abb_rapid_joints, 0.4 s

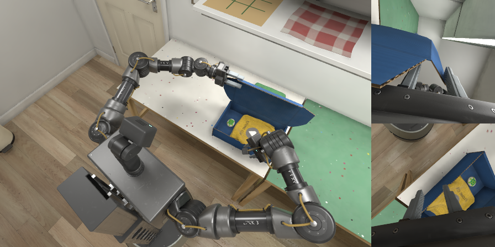R joints 132 50 -109 117 -71 33 1, 463 -268 171, 7 29 -95, 30 91 30, 40. L joints 104 25 -105 81 13 21 -168, 667 -45 302, 22 -98 1, -5 0 100, 49. Torso joints 534. Base. Camera -6 -312 1060, 37 35 -86, 67 -74 -1
T_ROB_R: MoveAbsJ [132.5,49.6,-109.0,116.9,-71.3,32.6,1.0], vmax, fine, tool0;
T_ROB_R: g_MoveTo 40.4;
T_ROB_L: MoveAbsJ [103.6,24.8,-105.2,81.1,13.2,20.9,-167.9], vmax, fine, tool0;
T_ROB_L: g_MoveTo 48.7;
Set_torso [534.1];
Set_base [0.0,0.0,0.0];

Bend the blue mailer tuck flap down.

T_ROB_L: MoveAbsJ [104.1,25.4,-105.1,81.6,12.9,21.2,-167.6], vmax, fine, tool0;
T_ROB_L: g_MoveTo 68.4;
Set_base [-0.1,0.0,0.0];
